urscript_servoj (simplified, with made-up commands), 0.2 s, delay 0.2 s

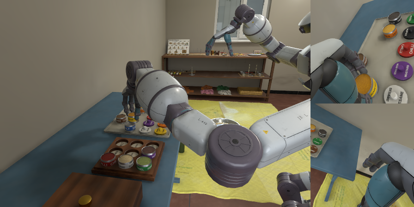R joints 117 76 -43 126 -97 97 -135, 590 -363 1117, 0 0 -100, 100 0 0, 119, tips 21 -14 152, 30 130 154, 6 130 155. L joints 105 45 -55 89 71 -72 4, 886 223 896, 1 0 -100, -84 54 -1, 44, tips 21 -25 153, 34 -89 155, 9 -90 154. Torso joints 285. Base. Camera 439 960 1265, 39 -85 -35, -91 -40 -2
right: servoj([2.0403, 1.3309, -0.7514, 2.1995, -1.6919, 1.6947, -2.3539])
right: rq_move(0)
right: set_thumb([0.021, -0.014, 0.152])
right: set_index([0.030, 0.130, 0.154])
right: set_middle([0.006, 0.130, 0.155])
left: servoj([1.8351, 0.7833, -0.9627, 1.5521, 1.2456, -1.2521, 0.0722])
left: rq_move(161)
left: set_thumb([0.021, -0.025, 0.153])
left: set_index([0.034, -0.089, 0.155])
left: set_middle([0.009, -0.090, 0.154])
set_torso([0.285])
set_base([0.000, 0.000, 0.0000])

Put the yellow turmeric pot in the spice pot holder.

right: servoj([2.0424, 1.3295, -0.7511, 2.1991, -1.6923, 1.6980, -2.3540])
left: servoj([1.7702, 0.9583, -0.9022, 1.6347, 1.3477, -1.2422, -0.0139])
left: rq_move(193)
left: set_thumb([0.022, -0.042, 0.150])
left: set_index([0.033, -0.080, 0.153])
left: set_middle([0.009, -0.082, 0.152])
set_base([0.000, 0.000, -0.0002])
